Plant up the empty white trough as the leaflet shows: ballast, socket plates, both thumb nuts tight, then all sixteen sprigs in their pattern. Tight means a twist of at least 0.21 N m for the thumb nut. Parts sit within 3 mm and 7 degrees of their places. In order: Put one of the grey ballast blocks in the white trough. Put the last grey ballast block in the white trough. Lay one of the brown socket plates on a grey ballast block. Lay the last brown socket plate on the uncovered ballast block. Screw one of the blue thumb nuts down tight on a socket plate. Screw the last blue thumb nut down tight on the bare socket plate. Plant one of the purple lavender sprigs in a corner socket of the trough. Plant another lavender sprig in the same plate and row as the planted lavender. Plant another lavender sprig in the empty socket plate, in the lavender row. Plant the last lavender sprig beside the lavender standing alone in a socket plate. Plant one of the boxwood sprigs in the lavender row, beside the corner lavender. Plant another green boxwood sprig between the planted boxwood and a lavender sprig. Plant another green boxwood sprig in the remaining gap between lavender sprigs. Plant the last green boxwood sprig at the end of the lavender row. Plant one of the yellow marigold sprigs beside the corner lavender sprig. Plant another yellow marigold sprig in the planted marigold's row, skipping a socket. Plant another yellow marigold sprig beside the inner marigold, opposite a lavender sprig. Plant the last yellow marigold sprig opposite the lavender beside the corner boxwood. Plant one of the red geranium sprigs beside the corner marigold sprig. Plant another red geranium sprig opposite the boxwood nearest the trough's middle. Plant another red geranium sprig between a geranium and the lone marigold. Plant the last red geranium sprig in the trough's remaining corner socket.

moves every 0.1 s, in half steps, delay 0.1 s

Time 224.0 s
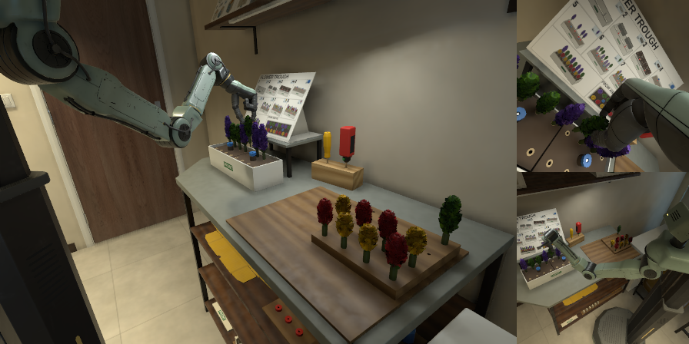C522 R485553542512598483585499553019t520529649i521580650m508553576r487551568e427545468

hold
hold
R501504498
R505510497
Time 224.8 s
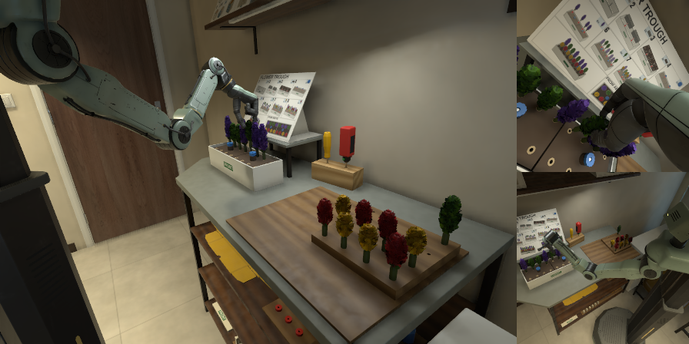C522 R486557541511598483585500553019t521529649i521580650m508553576r487552567e427547466

R498514500
R500514500
R500510500
hold
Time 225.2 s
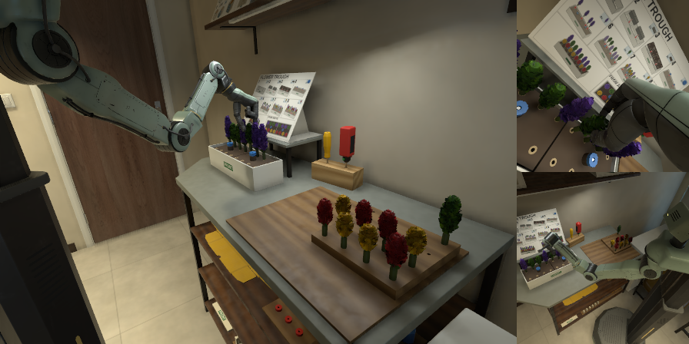C522 R486560541511598483585500553019t521529649i521580650m508553576r487552567e426549465

hold
hold
R500508500
R500518500
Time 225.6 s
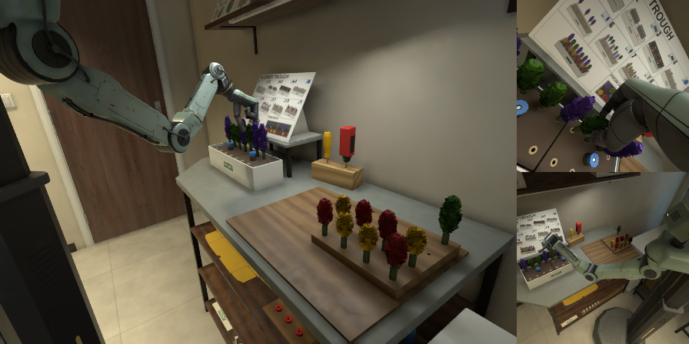C522 R486561541511598483585500553019t521529649i521580650m508553576r487552567e426549465

R500520500t500513498
R500514500
hold
hold
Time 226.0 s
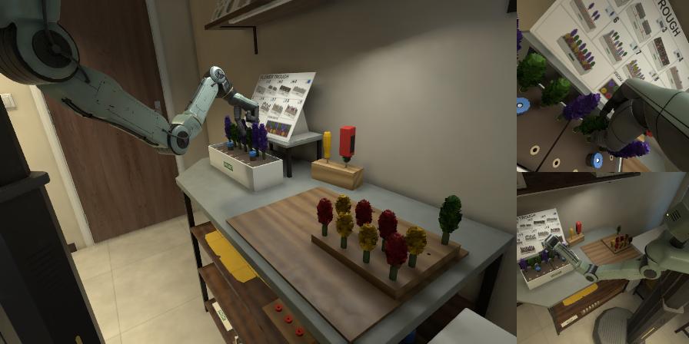C522 R486564541511598483585500553019t520529649i521580650m508553576r487552567e426550464

hold
R500500500498500500500t501510498i501490498
Rt500503499i500497499
Rt500499500i500501500
R500498500
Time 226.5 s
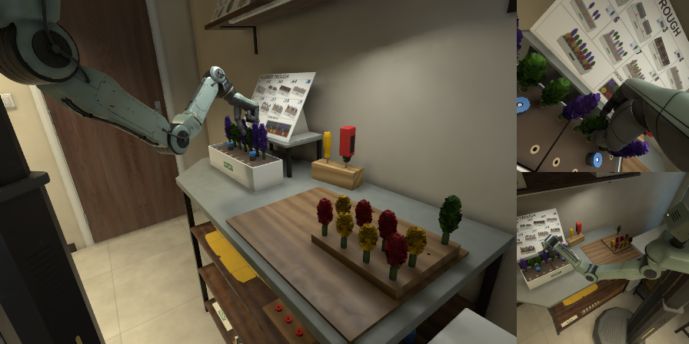C522 R486564541511598482585500553021t520527649i520581650m508553576r487552567e426550464

Rt500499500
R500494500i500501500
R500472500t500497500i500503500
R501446498t500494500i499507500m500499504r500499504
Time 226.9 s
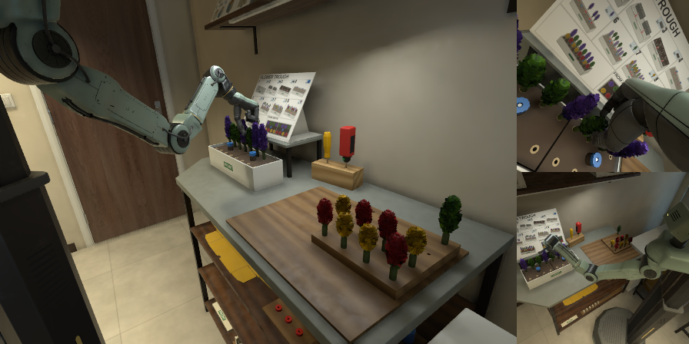C522 R486561541511598482585500553023t519526649i520583650m508553576r487552567e426549465

R509424486t500493500i499509500m500500507r500498506
R521414468t500496500m500500507r500499507
R544428442m499500507r500499507
R563452417m499499506r500499506
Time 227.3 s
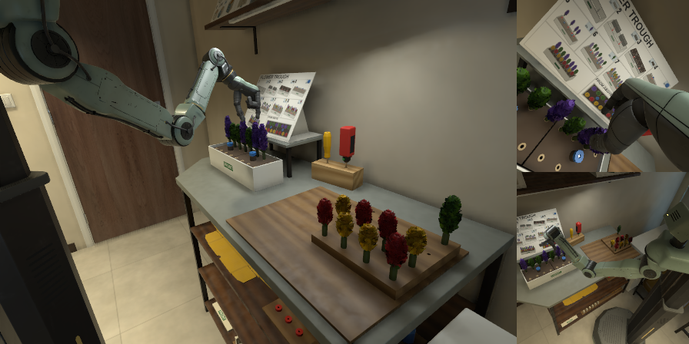C522 R491544534511598482585500553033t519520649i519591650m508553584r487550575e432543467

R570478405m500500505r500499504
R572496403r500499502
R572506403t500501500
R571512401r500500501
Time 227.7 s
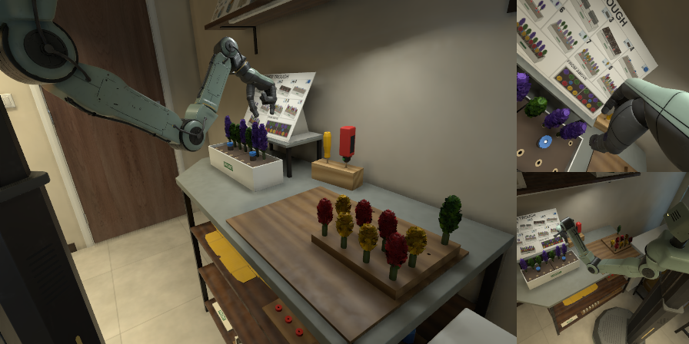C522 R507542513511598482585500553033t519520649i519592650m508553589r487548579e442548456

R570516403
R570520403
R572518403
R572518403
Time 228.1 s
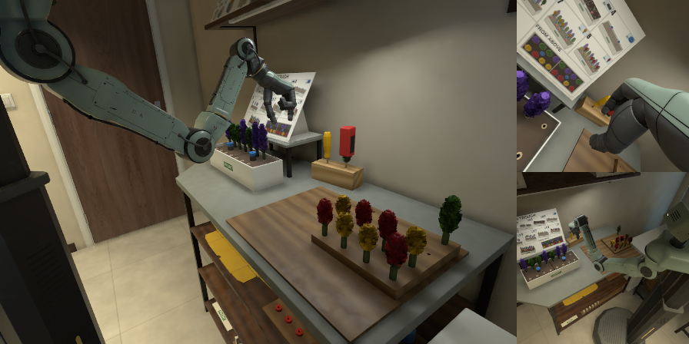C522 R523546491511598482585500553033t519521649i519592650m508553589r487549580e451553443

R570518403500500500500
R570520403
R570518403
R572518403
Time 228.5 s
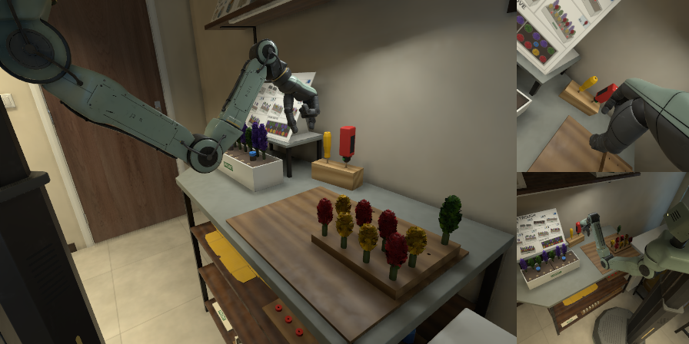C522 R539550469511598482584501553033t519521649i519592650m508553589r487549580e458555429

R571518401
R570518403
R570516403
R570518403
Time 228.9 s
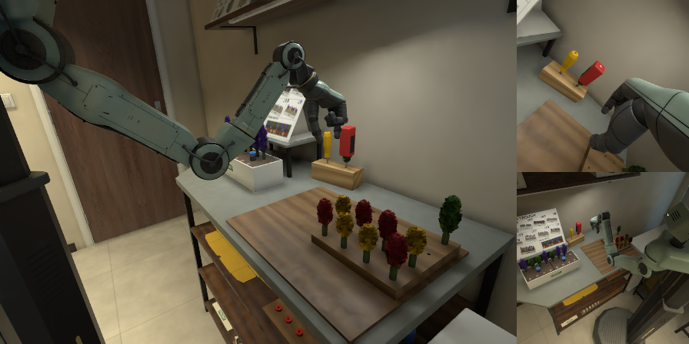C522 R555554447510598482585501553033t519521649i519592650m508553589r487549580e465554416

R570518403
R570518403
R570518403
R570518403
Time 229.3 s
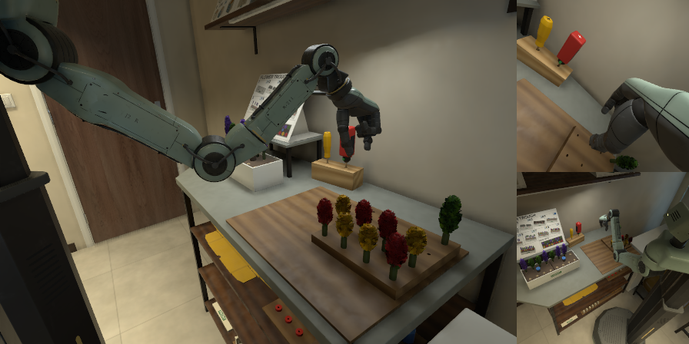C522 R570559425510598482585501553033t519521649i519592650m508553589r487549580e472550404

R570518403
R570518403
R570518403
R570516405
